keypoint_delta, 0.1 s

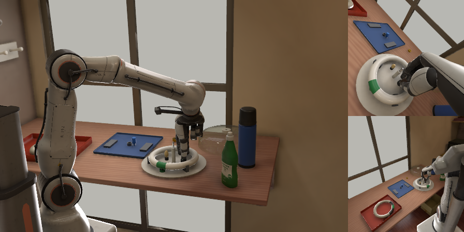R 17 609 1404, -1 100 -1, -4 1 100, 7, tips 21 53 176, 33 83 178, 9 79 178, -14 61 80, -31 60 73. Base. Camera 1433, -1 31 95, 100 3 0

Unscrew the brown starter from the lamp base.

R502497500500501508494500494t501518494i498490497m500493497r500500500l501500500 B500500500
